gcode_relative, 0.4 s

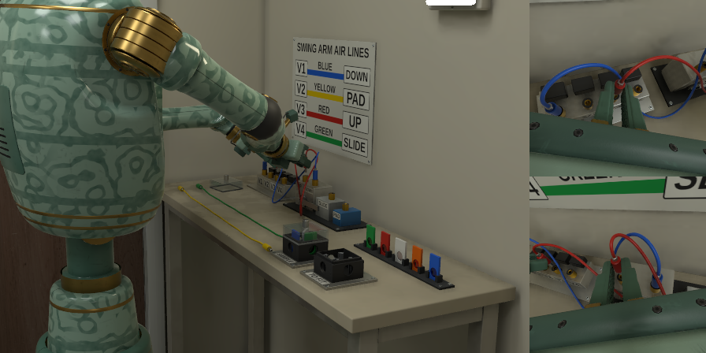R 622 120 122, 83 29 -48, 34 -94 1, 11. L 636 289 93, 65 -41 -64, -54 -84 0, 11. Base. Camera -466 -1481 507, 51 84 -21, 86 -52 1

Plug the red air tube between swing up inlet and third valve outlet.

T1 G91 G1 X-1.1 Y-0.2 Z-15.2 A0.0 B0.0 C0.0 S0.4
T2 G91 G1 X-0.8 Y0.0 Z-16.0 A0.0 B0.0 C0.0 S0.4
